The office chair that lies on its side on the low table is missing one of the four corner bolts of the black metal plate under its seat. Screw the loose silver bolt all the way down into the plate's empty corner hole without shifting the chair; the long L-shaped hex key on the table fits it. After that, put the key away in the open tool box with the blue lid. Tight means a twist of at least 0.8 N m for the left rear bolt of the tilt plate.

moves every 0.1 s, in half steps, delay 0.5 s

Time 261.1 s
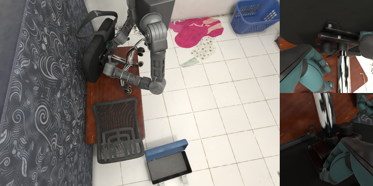C570 R438789467446544572469569435001t515535625i516559626m507543574r490540566e494762532 L453793421553563558583446483022t515471624i521434626m504434625r488434622e532745355

Ri502490497m500500497r500500497
Ri501491497m500500497
R498498501485498507500t500506498i501495498m500500497r500500497
R500496503463496515500t500504499i501496499m500500497
R501496507449494520500t500506498r500501498
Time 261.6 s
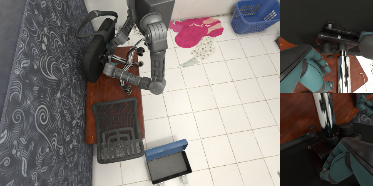C570 R438789467446544572469569435000t516537624i516558625m507543572r490540564e494762532 L453793421553563558583446483022t515471624i521434626m504434625r488434622e532745355

R502496509444494521500t500508498i501495499m500501498
R501496507444494521500t500506498i500496498r500502499
R501498507444494521500t500506498i500494498
R499500508444494521500t501507498i501493498
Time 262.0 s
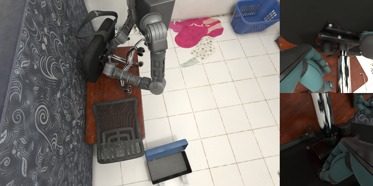C570 R438789467444547569467564430000t516536624i516557625m507544568r490540560e494762533 L453793421553563558583446483022t515471624i521434626m504434625r488434622e532745355

R499500508444494521500t501506498i501495498m500500499
R499502508444494521500t501507498i501493498
R498502507443494522500t501509497i501492497m500500498r499500499e488458560
R498504507443494522500t501510497i501491497r499501498
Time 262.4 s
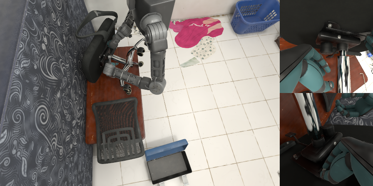C570 R439789468434560545464528411000t515537624i516557625m507545566r490542558e496756552 L453793421553563558583446483022t515471624i521434626m504434625r488434622e532745355

R500504506444494521500t501511497i501490497
R500504506444494521500e470486520
R497504505444496521500m500500499
R497504505441496520500i502490496
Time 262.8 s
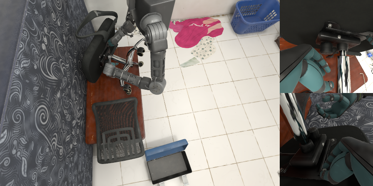C570 R439789468423562514468481407000t515537624i516557625m507545565r490542558e495745573 L453793421553563558583446483022t515471624i521434626m504434625r488434622e532745355

R498504504441494520500
R495506504443494522500
R497506503443496522500
R497506503441496520500
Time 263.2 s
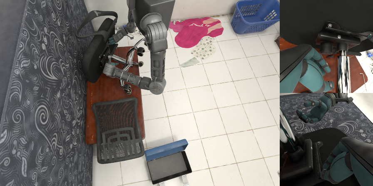C570 R439789469415552491476448418000t515537624i516557625m507545564r489543556e492741577 L453793421553563558583446483022t515471624i521434626m504434625r488434622e532745354

R496508501443496519500
R496508501443496519500
R496508501443496522500
R494508500443496522500
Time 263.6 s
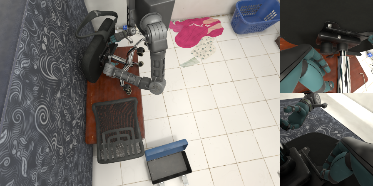C570 R439789469410532470489418444000t515537624i516557625m507545563r489543556e485744575 L453793421553563558583446483022t515471624i521434626m504434625r488434622e532746354

R496508498443496519500
R496504498459498513500
R496502498480500507500
Rt503509497
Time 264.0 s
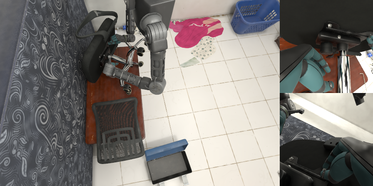C570 R439790469410501457506401486000t515538624i516557625m507545563r489543556e482754560 L453793421553563557583446483022t515471624i521434626m504434625r488434622e532746354

hold
Rt503507498i501492498
Rt500503499i500496499
R496498498500502500500t499500500i500501500
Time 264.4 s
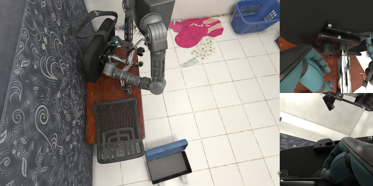C570 R439790469412480457516402513000t514538624i516558625m507545563r489543556e481759548 L453793421553563557583446483022t515471624i521434626m504434625r488434622e532746354

R494498500t500497500i500502500
Rt500496500i500505500
Rt500492500i499507500m500500502r500499503
R497500500t500491500m500499507r501498506
Rt500490501i499502500m499500506r501497507
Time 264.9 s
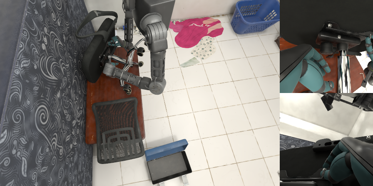C570 R439790469412480457516402514000t515538624i516558626m507545563r489543556e481759547 L453793421553563558583446483022t515471624i521434626m504434625r488434622e532746354

Rt499490501m499500503r500498506
R502500499t499495501m500498504r500499504
R506500498t500501500m500498504
R509498498525504489500t500503500m500500505
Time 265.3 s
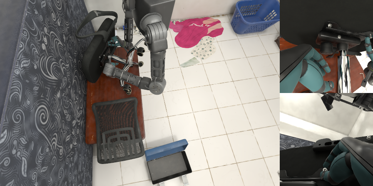C570 R439790469412480458516402514003t515535624i516563625m507545563r489543557e481759547 L453793421553563558583446483022t515471624i521434626m504434625r488434622e532746354

R506492498562506477500r500500501
R507488502590508467500t500502500
R503486503601510462500
R502486496601510462500
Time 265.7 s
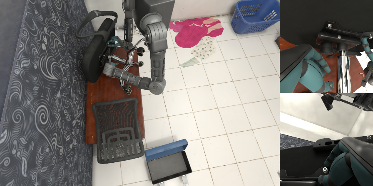C570 R438790469411480458516402514014t515525624i515565626m506544569r490540564e481759546 L453793421553563558583446483022t515471624i521434626m504434625r488434622e532746354

R501486489588506468500
R503490487575504474500e554468533
R501492492566504476500
R500494494563506476500
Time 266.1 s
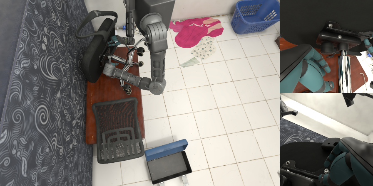C570 R439790468409507460502402479011t515528624i515565626m506543574r490540566e483753562 L453793421553563558583446483022t515471624i521434626m504434625r488434622e532746354

R498492494562506477500e535514479
R497494490560506478500e490528469
R495498491563504479500e473542452
R495500491572506474500e490554422
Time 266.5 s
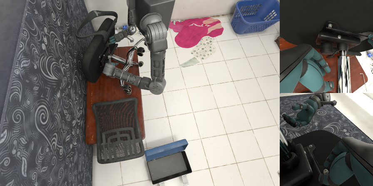C570 R440790468413546484479436426010t515529624i515565625m506544574r490540566e490742576 L453793421553563558583446483022t515471624i521434626m504434625r488434622e532745354

R498502491579506470500
R497504487590508467500
R491508489601508462500
R491502489588508465500
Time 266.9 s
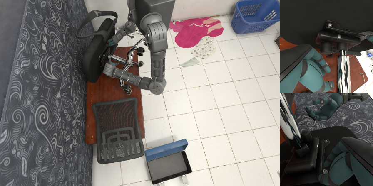C570 R440789468423562515467481407010t515529624i515565625m506544574r490540566e496746570 L453793421553563558583446483022t515471624i521434626m504434625r488434622e532745355

R495498494550504479500
R498500501518502493500
hold
hold
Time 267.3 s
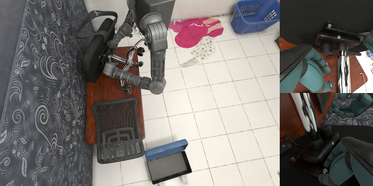C570 R439789468435559549464532413010t515529624i515565625m506544574r490540566e496756552 L453793422553563558582446483022t515471624i521434626m504434625r488434622e532745355

R499500498
Rt499504500i500495500
hold
R500502503t500505500i501494500
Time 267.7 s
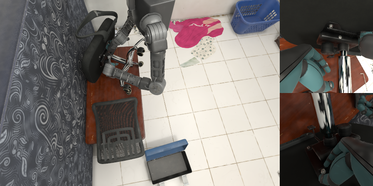C570 R438789467446544572470569435010t515529624i515565625m506544574r490540566e494762532 L453793421553563557583446483022t515471624i521434626m504434625r488434622e532745354

Rt500505500i501494500
Rt500504500i500494500
Rt500504500i500499500
Rt500503499i500496498
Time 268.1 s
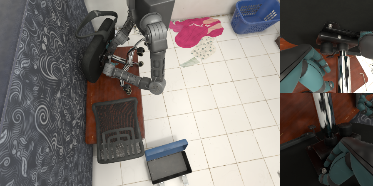C570 R438789467446544572469569435009t515529624i515564626m506544574r490540566e494762532 L453793421553563558583446483022t515471624i521434626m504434625r488434622e532745355

Rt501508497i502492496m500500498r500501498
Rt501510496i502488496m500500497r500500497
Rm500500497
Rm500500497r500500497
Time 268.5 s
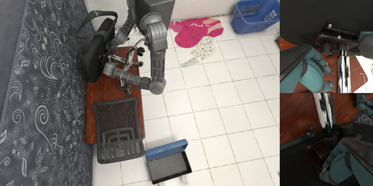C570 R438789467446544572469569435001t515534625i516558626m506544574r490540566e494762532 L453793421553563558583446483022t515471624i521434626m504434625r488434622e532745355

Rm500500497r500500497
R499498498498500501500t500509497m500500497
R498496501481498508500m500500497r500500497
R501494504460496515500
R502494509446494519500t501510497m500500497r500501497
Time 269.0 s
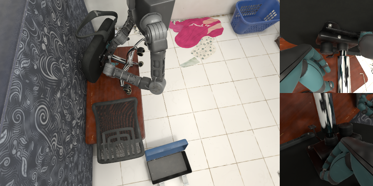C570 R438789467446544572469569435000t515536624i516556625m506544571r490540563e494762532 L453793421553563558583446483022t515471624i521434626m504434625r488434622e532745355

R502496509444494521500m500500497
R502498509444494521500t501510497r500501498
R501498507444496521500i502489496m500501497r500501498
R499500508444496521500e490454594
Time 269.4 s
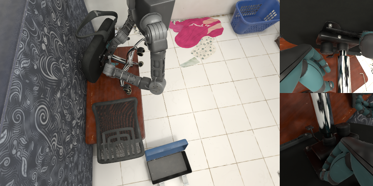C570 R438789467444548568467562429000t515536624i516556625m506544567r490540560e495762534 L453793421553563557583446483022t515471624i521434626m504434625r488434622e532745355

R499500508443494522500t501509497i501491496r500501499
R499502508444494523500t501507498i501492497r500501500
R499504508444494521500t501509498i501491497
R499504508444494521500t501510497i502490496e482468544
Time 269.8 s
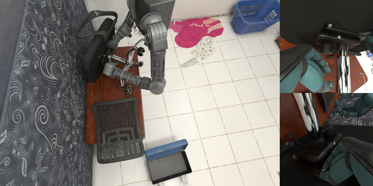C570 R439789467434561544465526410000t515536624i516556625m507544564r490541557e497756553 L453793421553563558583446483022t515471624i521434626m504434625r488434622e532745355

R499504508444494521500
R498504507444494521500
R500504506444494521500
R498506504443496522500
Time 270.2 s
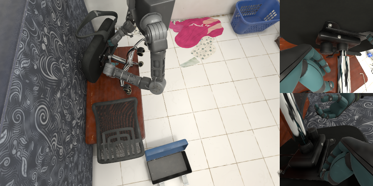C570 R439789468423562516467484407000t515536624i516556625m507545563r490543556e496746570 L453793421553563558583446483022t515471624i521434626m504434625r488434622e532745355

R498506504443496522500
R498506504441494520500
R497506503441494520500
R497508503444496521500
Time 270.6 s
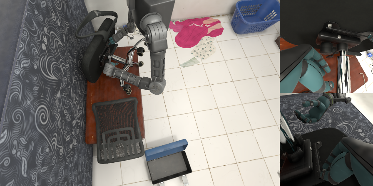C570 R439789469414550487478442422000t515536624i517556625m507545563r490543556e490741578 L453793421553563558583446483022t515471624i521434626m504434625r488434622e532746354

R496508501444496521500
R496508501443496519500
R496508501441496520500
R496508498443496522500t503509497
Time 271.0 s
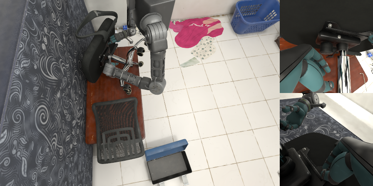C570 R439789469410531469490416446000t514537624i517556625m507545563r490543556e486744575 L453793421553563558583446483022t515471624i521434626m504434625r488434622e532746354

R496508498446496519500
R496506498463498512500
hold
hold
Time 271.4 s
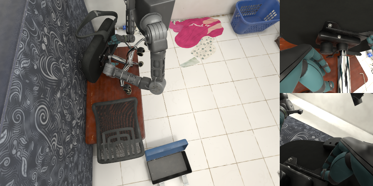C570 R439790469410500457506401488000t514537623i517557625m507545563r490543556e483754559 L453793421553563558583446483022t515471624i521434626m504434625r488434622e532746354

hold
Rt502506498i501491497
Rt500502499i500497499
Rt500499500i500501500
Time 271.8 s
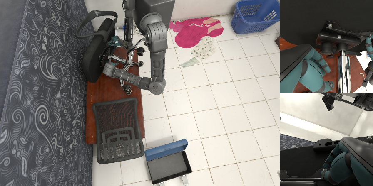C570 R439790469412480457516402514000t514537623i517557625m507545563r490543556e482759547 L453793421553563557583446483022t515471624i521434626m504434625r488434622e532746354

Rt500497500i500503500
Rt500495500i500505500
Rt500493501i499506500m500500502r500498504
R497500500t500492501i499505500m500499507r500499505
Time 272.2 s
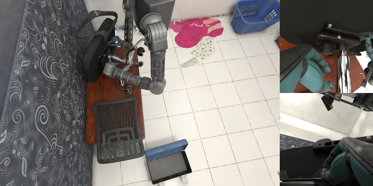C570 R439790469412480458516402514000t514537623i516558625m507545563r490543556e482759547 L453793421553563558583446483022t515471624i521434626m504434625r488434622e532746354

Rt500491502m500499505r500499505
Rt499492501m500499507r500499506
R502500499t500498500m500500505
R507500499503500497500t500502500m500500505r500499504
R509496498531504487500
